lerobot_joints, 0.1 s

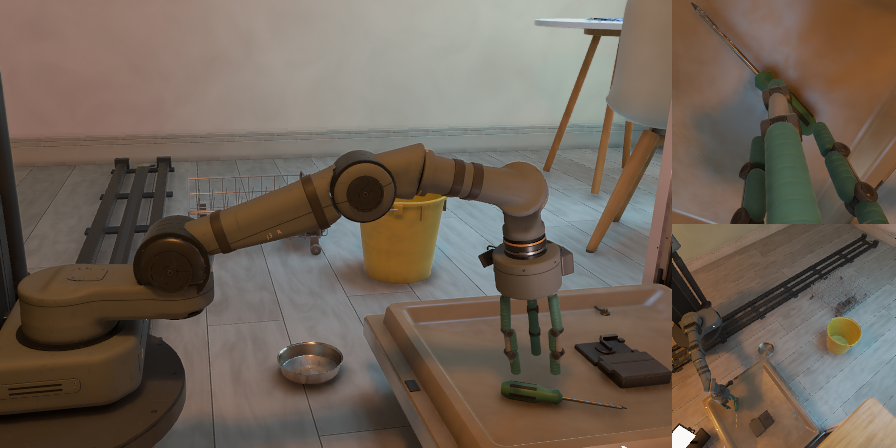R joints 7 0 62 39 -19 80 -2, 778 -69 256, 20 3 -98, -46 -88 -12, 55. Torso joints 72. Base. Camera 252 -984 808, 19 93 -31, 98 -20 1
{"j1.pos": 7.0, "j2.pos": -0.3, "j3.pos": 61.6, "j4.pos": 39.4, "j5.pos": -19.4, "j6.pos": 79.9, "j7.pos": -2.2, "grip.pos": 43, "t1.pos": 71.7, "forward.pos": 0.0, "left.pos": 0.0, "turn_left.pos": 0.0}

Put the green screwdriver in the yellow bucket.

{"j1.pos": 6.6, "j2.pos": -0.1, "j3.pos": 65.1, "j4.pos": 36.3, "j5.pos": -20.2, "j6.pos": 79.9, "j7.pos": -0.9, "grip.pos": 43, "t1.pos": 71.6, "forward.pos": 0.0, "left.pos": 0.2, "turn_left.pos": 0.0}
